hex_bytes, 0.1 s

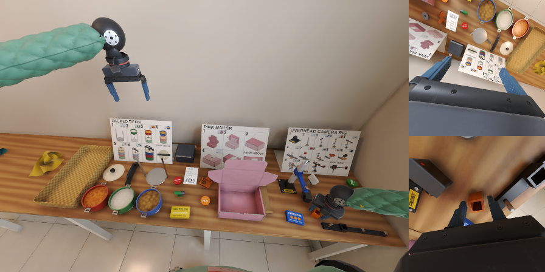R 589 832 285, -1 100 0, 70 1 -72, 48. L -289 299 537, 0 100 0, -100 0 -7, 110. Base. Camera 864, 0 69 72, 100 0 0

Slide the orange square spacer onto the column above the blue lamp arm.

800800800800800800EC4800800800800800800000800800800
